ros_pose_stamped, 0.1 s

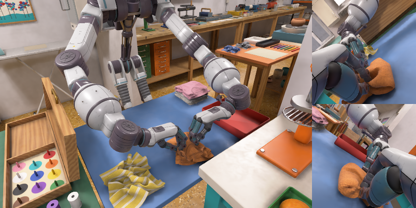R 850 -252 30, 12 44 -89, 14 88 45, 0, tips 21 53 151, 24 71 154, 5 68 153. L 872 -159 33, 3 -44 -90, 15 89 -43, 0, tips 23 -54 151, 36 -69 154, 6 -67 153. Base. Camera 1302 -621 585, -73 46 -51, 55 83 -5
right_pose: {position: {x: 0.8501, y: -0.2515, z: 0.0300}, orientation: {x: 0.081, y: 0.969, z: 0.230, w: 0.043}}
right_gripper: {position: 0.0000}
right_thumb: {thumb_x: 0.0206, thumb_y: 0.0533, thumb_z: 0.1506}
right_index: {index_x: 0.0243, index_y: 0.0706, index_z: 0.1545}
right_middle: {middle_x: 0.0052, middle_y: 0.0677, middle_z: 0.1531}
left_pose: {position: {x: 0.8719, y: -0.1586, z: 0.0328}, orientation: {x: 0.069, y: 0.971, z: -0.225, w: 0.032}}
left_gripper: {position: 0.0000}
left_thumb: {thumb_x: 0.0227, thumb_y: -0.0536, thumb_z: 0.1506}
left_index: {index_x: 0.0358, index_y: -0.0686, index_z: 0.1541}
left_middle: {middle_x: 0.0061, middle_y: -0.0673, middle_z: 0.1526}
base: {forward: 0.0000, left: 0.0000, turn_left: 0.000}

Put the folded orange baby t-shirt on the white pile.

right_pose: {position: {x: 0.8460, y: -0.2500, z: 0.0466}, orientation: {x: 0.075, y: 0.970, z: 0.229, w: 0.042}}
right_thumb: {thumb_x: 0.0257, thumb_y: 0.0802, thumb_z: 0.1378}
right_index: {index_x: 0.0284, index_y: 0.0466, index_z: 0.1444}
right_middle: {middle_x: 0.0062, middle_y: 0.0583, middle_z: 0.1490}
left_pose: {position: {x: 0.8659, y: -0.1560, z: 0.0500}, orientation: {x: 0.061, y: 0.971, z: -0.229, w: 0.034}}
left_thumb: {thumb_x: 0.0258, thumb_y: -0.0816, thumb_z: 0.1377}
left_index: {index_x: 0.0293, index_y: -0.0477, index_z: 0.1445}
left_middle: {middle_x: 0.0066, middle_y: -0.0605, middle_z: 0.1490}
base: {forward: 0.0000, left: 0.0001, turn_left: 0.000}
